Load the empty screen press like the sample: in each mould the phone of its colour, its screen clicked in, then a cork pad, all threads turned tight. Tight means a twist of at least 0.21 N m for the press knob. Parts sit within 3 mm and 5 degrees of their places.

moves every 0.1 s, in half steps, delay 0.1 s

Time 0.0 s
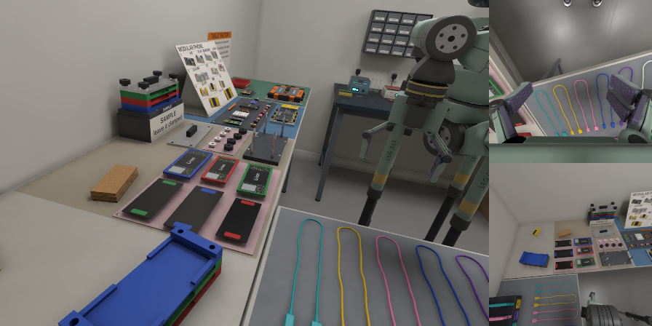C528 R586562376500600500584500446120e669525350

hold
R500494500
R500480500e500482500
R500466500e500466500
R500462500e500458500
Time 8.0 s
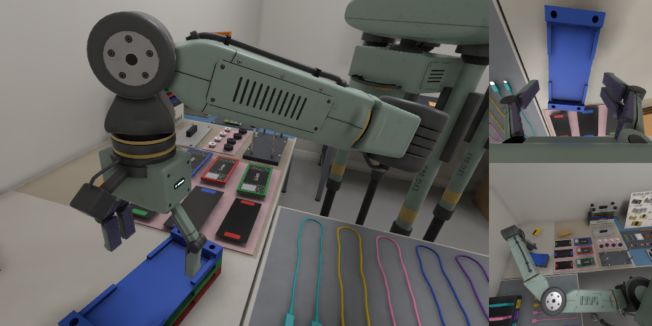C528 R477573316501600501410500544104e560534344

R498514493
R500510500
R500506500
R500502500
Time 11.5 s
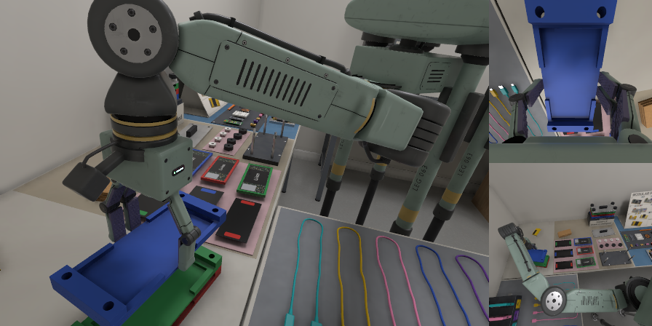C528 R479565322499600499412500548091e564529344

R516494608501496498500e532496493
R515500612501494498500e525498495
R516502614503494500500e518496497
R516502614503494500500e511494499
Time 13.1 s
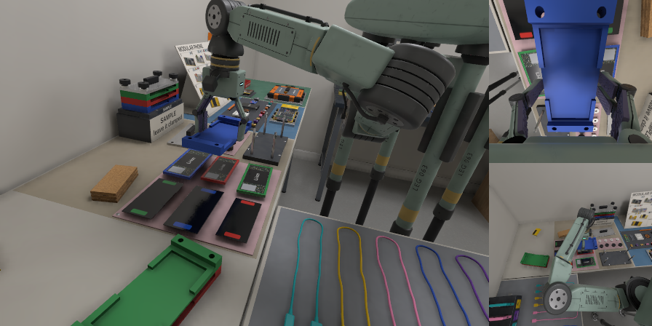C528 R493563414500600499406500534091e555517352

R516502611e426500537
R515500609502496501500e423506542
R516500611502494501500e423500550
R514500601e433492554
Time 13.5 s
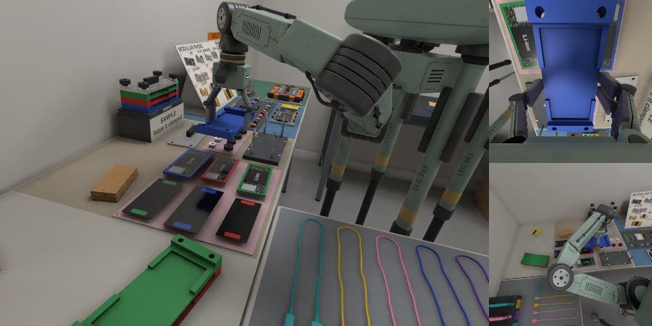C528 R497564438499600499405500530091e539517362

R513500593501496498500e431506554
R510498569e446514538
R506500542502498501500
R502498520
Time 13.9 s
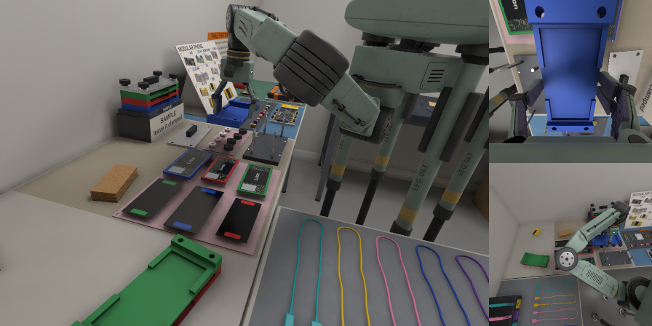C528 R500564455500600499404500528091e528518371

R502498507
hold
hold
hold
hold
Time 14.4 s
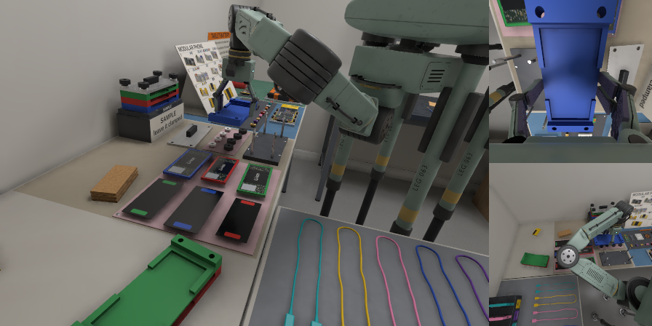C528 R500564456499600500404499527091e527517371

hold
R516500503
R535502509
R558502515
R575502519
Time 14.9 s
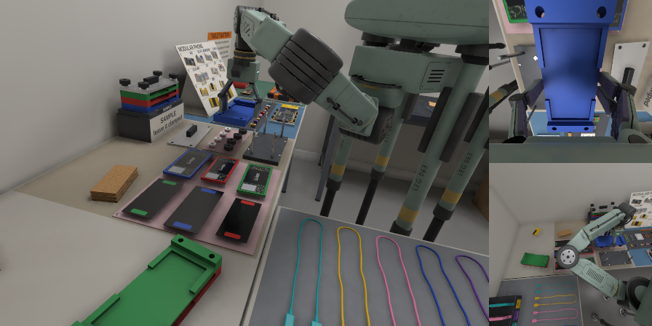C528 R507564458499600500404499527091e528517371

R588504523e488512505
R587504521
R578506519
R564508518
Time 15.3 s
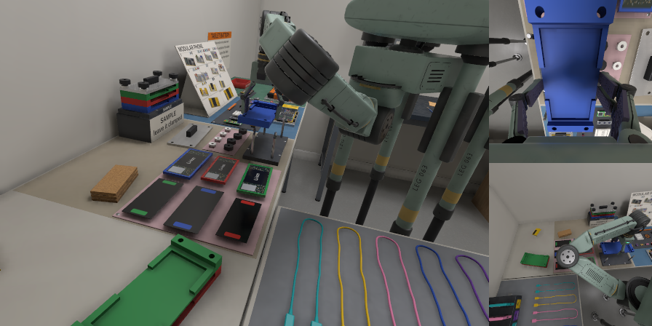C528 R524565462499600500404499527091e527517373

R541514511
R517518504
R504512501
hold
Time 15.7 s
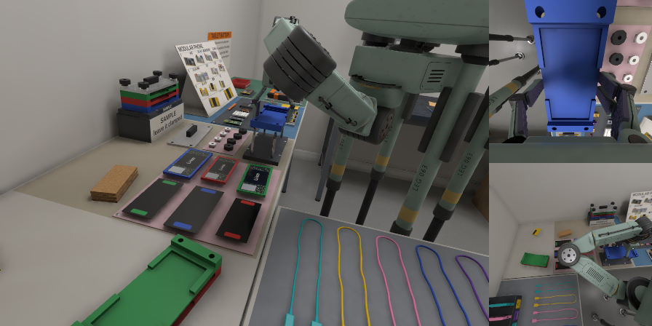C528 R530568463499600500404499527091e526517374

hold
R498504499
R497508500
R499510502
R502508501
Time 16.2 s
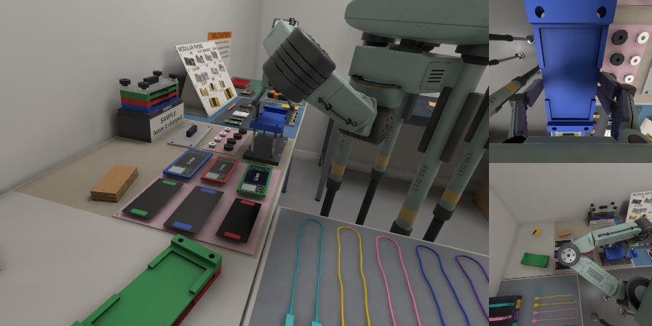C528 R529570463499600500404500527091e525518374

hold
R500500500501500498500
hold
hold
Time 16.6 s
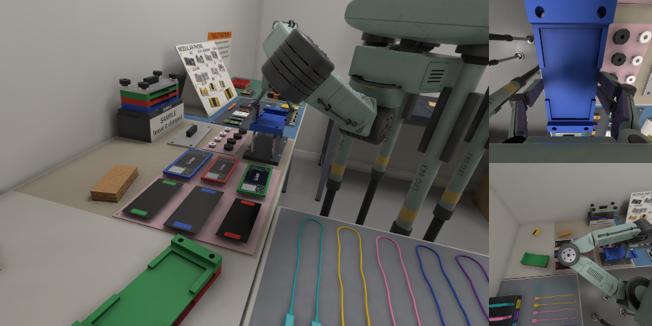C528 R530570463500600500404500527091e525518373

R500510500
R500520500
R500524500
R500520500
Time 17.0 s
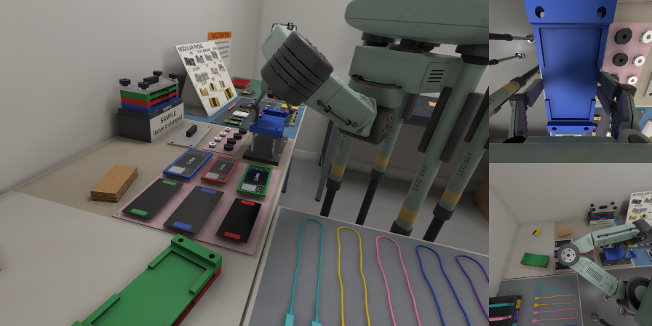C528 R530573463500600500404500527091e525520373

Re503498500
hold
R500500500
R500500500
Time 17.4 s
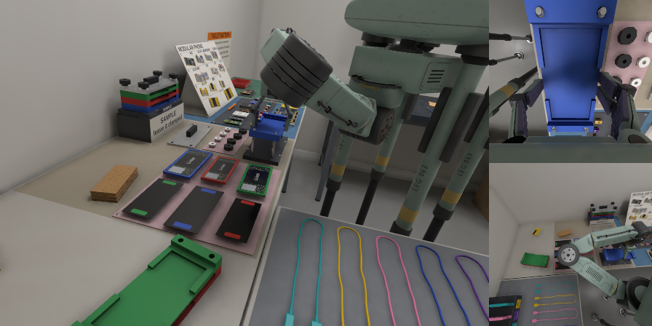C528 R530575463500600500404500527091e525519373

R500502500
R500514500
R500530500
R500542500
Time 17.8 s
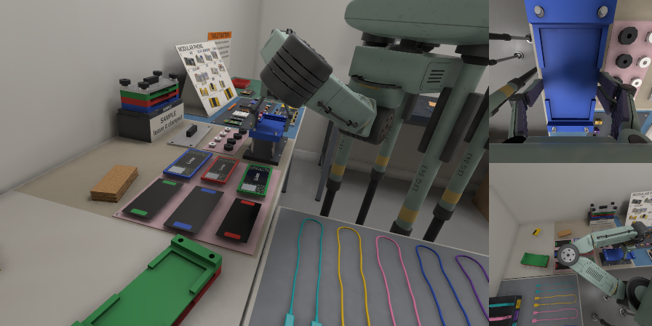C528 R530578463500600500404500527091e524521373

R500548500
R500546500e494510500
R500536500
R501526498
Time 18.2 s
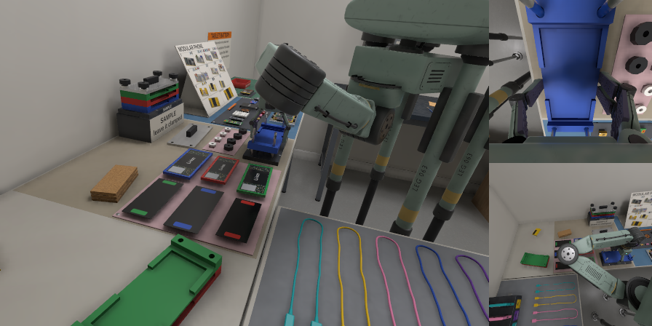C528 R529587464500600500404500527091e523524373

R501516498
R500508500
hold
hold
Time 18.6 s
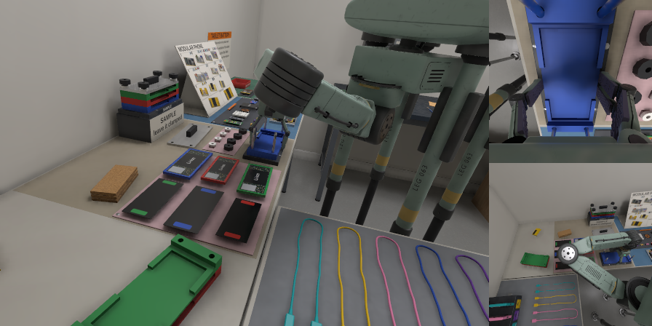C528 R530591463500600500404500528092e522525373

hold
R500500500500500500510
hold
hold
hold
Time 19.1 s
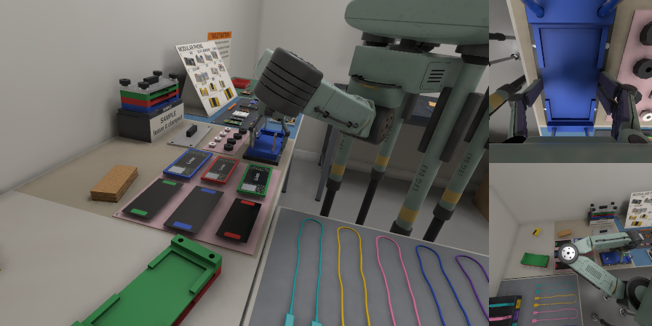C528 R530591463500600500404500527098e522525373

hold
hold
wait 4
R500480500
R497456497500500500488
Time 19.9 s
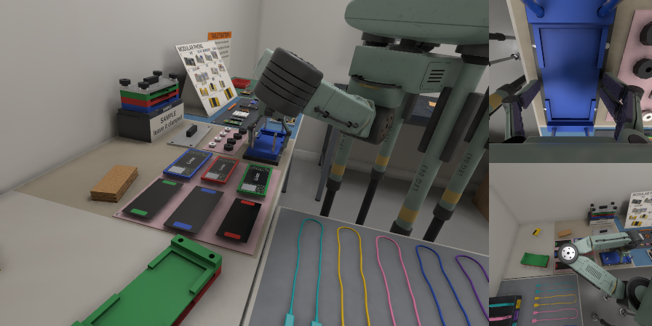C528 R530589463500600500404500527102e522524373

R480434486
R461424472e530488473
R446424462e533492470
R437428454e530498471
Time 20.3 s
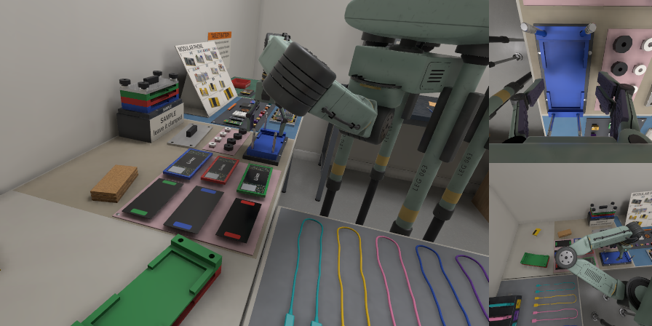C528 R523574458500600500404500527090e528522368

R429444448e526506472
R421462441e522512474
R418482439e517520477
R414498435e512526479
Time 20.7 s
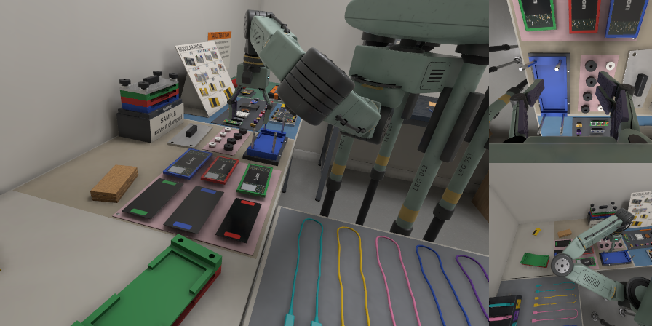C528 R507565447501600501404500528090e533525363

R415516436e518510481
R417528440e521496484
R419538441e513508488
R420546440e501528490
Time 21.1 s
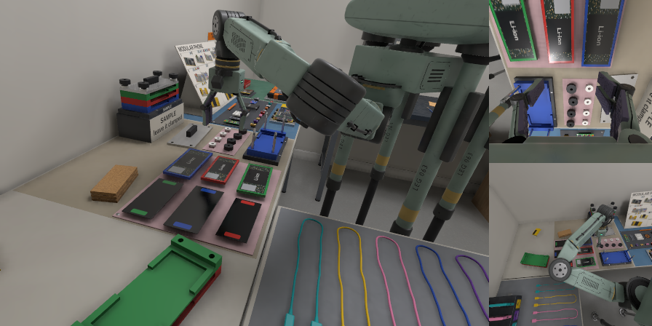C528 R489570434501600501404501528090e536527359

R424552444e498532490
R428552446
R441546458
R456540468
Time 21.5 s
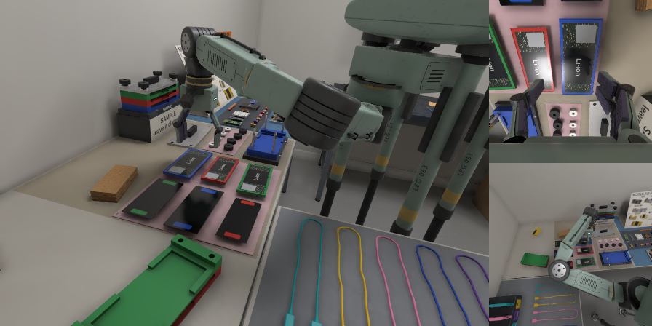C528 R474580424501600501404501527090e534534358

R477528483
R491518495
R500510500
R502506501
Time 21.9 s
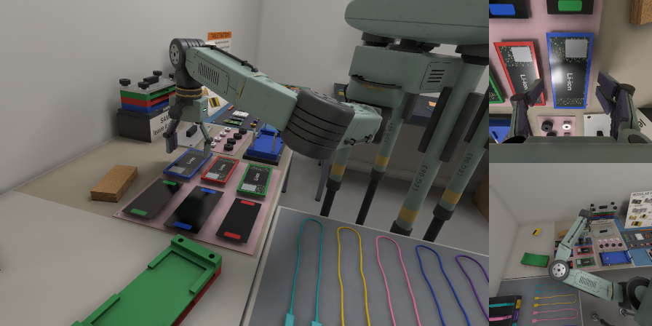C528 R471585421500600500404500528090e534537358

R500502500
hold
hold
R502512501
R504526501e503506497
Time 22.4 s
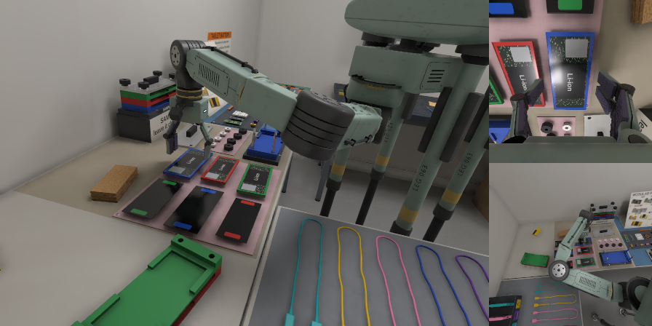C528 R471585421500600500404500528090e534538357

R503530500
R503522500
R502512501
hold
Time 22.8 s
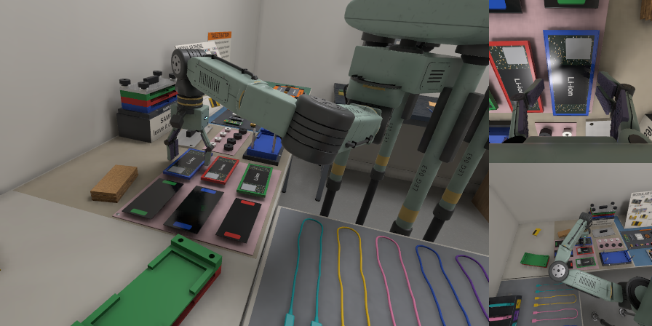C528 R472590422500600500404500528090e534539357

hold
R500500500500500500481
hold
hold
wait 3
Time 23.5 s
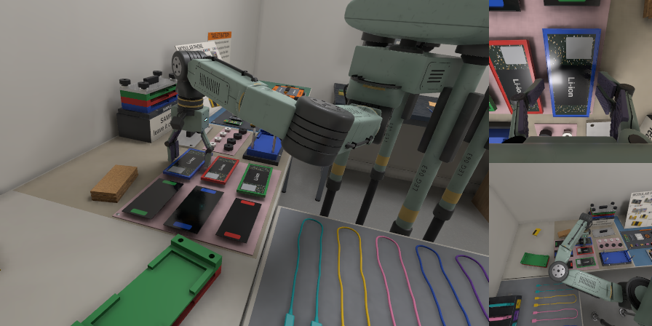C528 R472590422500600500404500528084e534539357

hold
hold
hold
hold
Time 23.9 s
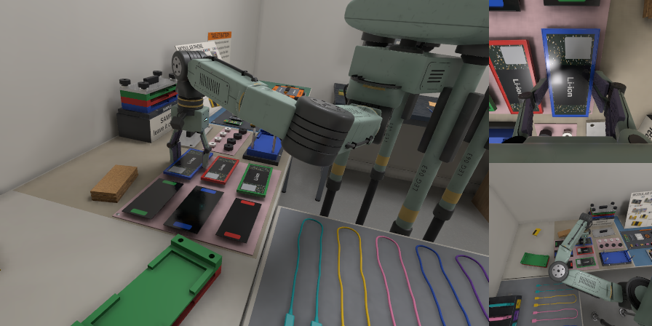C528 R472590422500600500404500528076e534539357

R500500500500500500494
hold
hold
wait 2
R500476500
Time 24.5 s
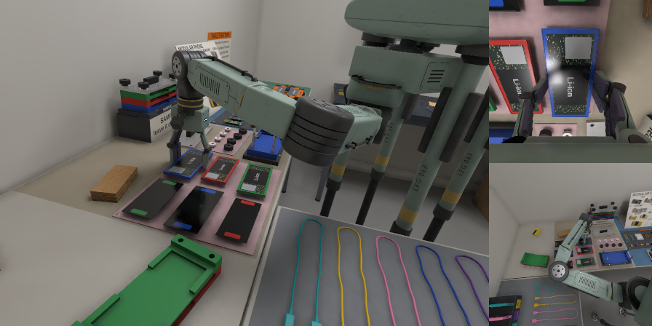C528 R472590422500600500404500528075e534539357

R500450500
R502418501e504456508
R508402506e502446513
R532410524e507450511
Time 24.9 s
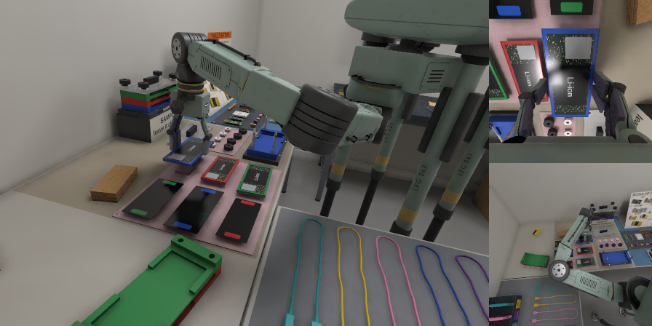C528 R473575422500600500404500527075e535532358

R559432545e509460508
R580454557e510466506
R587464564e508470506
R588472567e504470511
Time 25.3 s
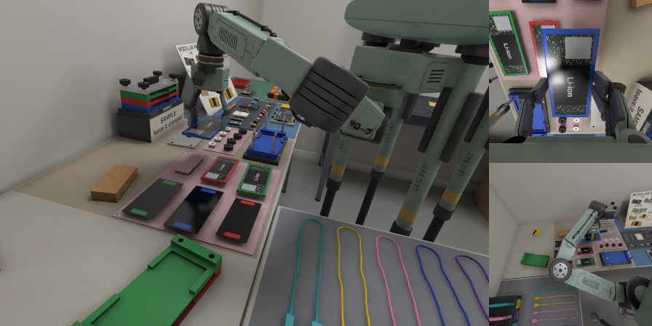C528 R487564433499600500404499527075e537524360

R589476568e501468514
R591486569e496470517
R591492566e493472520
R591498569e489472525
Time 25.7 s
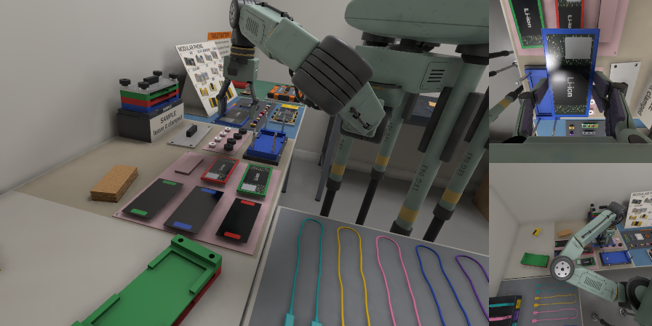C528 R506560447499600500404499527075e536517363

R591502569e473486532
R589514568e456502536
R582530561e445518540
R561560546e443538533
